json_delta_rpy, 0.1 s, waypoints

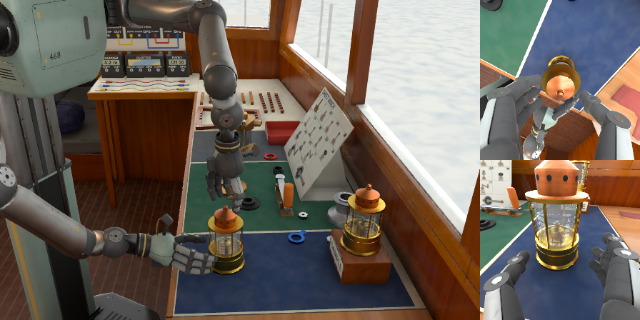R 544 -36 54, 75 61 -26, 65 -76 10, 101, tips 0 -60 146, 23 74 147, 0 59 147, -23 55 146. L 590 14 198, -1 3 -100, 84 -55 -3, 66, tips 0 40 145, 23 -37 147, 0 -43 147, -23 -37 146. Base. Camera 1066 -860 810, -40 80 -45, 89 45 0

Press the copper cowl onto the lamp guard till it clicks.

{"right": {"position": {"x": -7.1, "y": -24.2, "z": 6.0}, "rotation": {"roll": -0.1, "pitch": -0.2, "yaw": 0.0}, "grip": 0.86, "thumb": {"thumb_x": 0.0, "thumb_y": -3.0, "thumb_z": -0.2}, "index": {"index_x": 0.0, "index_y": -0.7, "index_z": 0.2}, "middle": {"middle_x": 0.0, "middle_y": 4.3, "middle_z": -0.2}, "ring": {"ring_x": 0.0, "ring_y": 7.5, "ring_z": 0.0}}, "left": {"position": {"x": -1.2, "y": 21.6, "z": 6.4}, "rotation": {"roll": -0.1, "pitch": 0.4, "yaw": 2.8}, "grip": 0.63, "thumb": {"thumb_x": 0.0, "thumb_y": 9.4, "thumb_z": -0.1}, "index": {"index_x": 0.0, "index_y": -10.3, "index_z": -0.1}, "middle": {"middle_x": 0.0, "middle_y": -7.4, "middle_z": -0.9}, "ring": {"ring_x": 0.0, "ring_y": -10.2, "ring_z": -0.1}}, "base": {"forward": -0.3, "left": 0.1, "turn_left": 0.0}}
